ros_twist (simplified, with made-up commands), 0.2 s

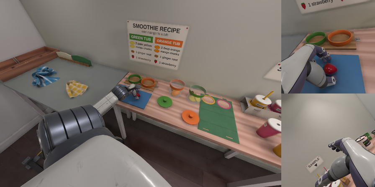R 459 -389 355, 71 70 -2, 66 -66 36, 96, tips 15 -12 123, 21 106 124, 4 106 125, -13 107 122, -28 104 102. L 460 493 28, 43 -17 -89, -61 -78 -15, 46, tips 15 -16 124, 24 -78 125, 6 -77 125, -10 -40 66, -21 -39 60. Base. Head 48 45. Camera 104 60 598, 47 53 -71, 74 -67 0

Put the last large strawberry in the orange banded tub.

right_twist: {linear: {x: 0.000, y: 0.000, z: 0.000}, angular: {x: 0.00, y: 0.00, z: 0.00}}
right_gripper: {position: 0.096}
right_thumb: {thumb_x: 0.000, thumb_y: 0.000, thumb_z: 0.000}
right_index: {index_x: 0.000, index_y: 0.000, index_z: 0.000}
right_middle: {middle_x: 0.000, middle_y: 0.000, middle_z: 0.000}
right_ring: {ring_x: 0.000, ring_y: 0.000, ring_z: 0.000}
right_little: {little_x: 0.000, little_y: 0.000, little_z: 0.000}
left_twist: {linear: {x: 0.000, y: 0.000, z: 0.000}, angular: {x: 0.00, y: 0.00, z: 0.00}}
left_gripper: {position: 0.037}
left_thumb: {thumb_x: 0.002, thumb_y: -0.028, thumb_z: 0.000}
left_index: {index_x: 0.000, index_y: 0.026, index_z: 0.000}
left_middle: {middle_x: 0.000, middle_y: 0.025, middle_z: 0.000}
left_ring: {ring_x: 0.000, ring_y: 0.000, ring_z: 0.000}
left_little: {little_x: 0.000, little_y: 0.000, little_z: 0.000}
cmd_vel: {linear: {x: 0.000, y: 0.000}, angular: {z: 0.00}}
head: {pan: 0.00, tilt: 0.00}
